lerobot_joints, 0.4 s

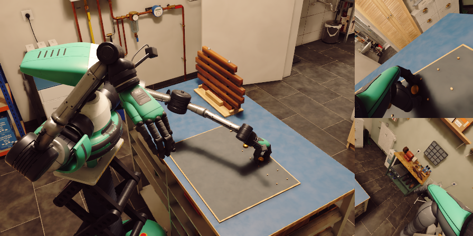R joints 151 50 -96 80 -92 113 -130, 431 -321 594, 0 0 -100, 88 -48 0, 96, tips 15 -12 123, 21 106 124, 4 106 125, -13 107 122, -28 104 102. L joints 68 24 -68 47 29 -71 79, 680 300 22, 2 -1 -100, -65 -76 -1, 34, tips 15 -22 124, 23 -71 125, 6 -72 125, -10 -40 66, -21 -39 59. Torso joints 310. Base. Camera 692 -889 1096, -27 77 -58, 95 30 -5
{"right_j1.pos": 151.1, "right_j2.pos": 49.7, "right_j3.pos": -96.2, "right_j4.pos": 80.2, "right_j5.pos": -91.9, "right_j6.pos": 112.8, "right_j7.pos": -129.9, "right_grip.pos": 100, "right_thumb_x.pos": 15.0, "right_thumb_y.pos": -12.0, "right_thumb_z.pos": 123.1, "right_index_x.pos": 21.1, "right_index_y.pos": 105.6, "right_index_z.pos": 124.2, "right_middle_x.pos": 4.0, "right_middle_y.pos": 106.3, "right_middle_z.pos": 125.3, "right_ring_x.pos": -12.5, "right_ring_y.pos": 106.7, "right_ring_z.pos": 121.6, "right_little_x.pos": -28.1, "right_little_y.pos": 104.4, "right_little_z.pos": 102.2, "left_j1.pos": 68.3, "left_j2.pos": 24.0, "left_j3.pos": -67.7, "left_j4.pos": 46.6, "left_j5.pos": 28.9, "left_j6.pos": -70.7, "left_j7.pos": 78.8, "left_grip.pos": 36, "left_thumb_x.pos": 15.3, "left_thumb_y.pos": -22.0, "left_thumb_z.pos": 124.0, "left_index_x.pos": 23.3, "left_index_y.pos": -71.2, "left_index_z.pos": 125.1, "left_middle_x.pos": 6.1, "left_middle_y.pos": -71.6, "left_middle_z.pos": 124.9, "left_ring_x.pos": -9.9, "left_ring_y.pos": -40.3, "left_ring_z.pos": 66.0, "left_little_x.pos": -21.1, "left_little_y.pos": -39.1, "left_little_z.pos": 59.4, "t1.pos": 309.7, "forward.pos": 0.0, "left.pos": 0.0, "turn_left.pos": 0.0}

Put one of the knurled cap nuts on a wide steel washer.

{"right_j1.pos": 151.0, "right_j2.pos": 49.7, "right_j3.pos": -96.2, "right_j4.pos": 80.2, "right_j5.pos": -91.9, "right_j6.pos": 112.8, "right_j7.pos": -129.9, "right_grip.pos": 100, "right_thumb_x.pos": 14.9, "right_thumb_y.pos": -12.0, "right_thumb_z.pos": 123.1, "right_index_x.pos": 21.1, "right_index_y.pos": 105.6, "right_index_z.pos": 124.2, "right_middle_x.pos": 3.9, "right_middle_y.pos": 106.3, "right_middle_z.pos": 125.3, "right_ring_x.pos": -12.6, "right_ring_y.pos": 106.7, "right_ring_z.pos": 121.6, "right_little_x.pos": -28.2, "right_little_y.pos": 104.3, "right_little_z.pos": 102.2, "left_j1.pos": 68.4, "left_j2.pos": 23.8, "left_j3.pos": -67.9, "left_j4.pos": 46.0, "left_j5.pos": 28.6, "left_j6.pos": -70.8, "left_j7.pos": 78.4, "left_grip.pos": 37, "left_thumb_x.pos": 15.2, "left_thumb_y.pos": -21.0, "left_thumb_z.pos": 124.9, "left_index_x.pos": 23.3, "left_index_y.pos": -71.4, "left_index_z.pos": 125.2, "left_middle_x.pos": 6.6, "left_middle_y.pos": -71.9, "left_middle_z.pos": 125.0, "left_ring_x.pos": -10.0, "left_ring_y.pos": -40.2, "left_ring_z.pos": 66.4, "left_little_x.pos": -20.8, "left_little_y.pos": -39.1, "left_little_z.pos": 59.5, "t1.pos": 309.6, "forward.pos": 0.1, "left.pos": 0.0, "turn_left.pos": 0.0}
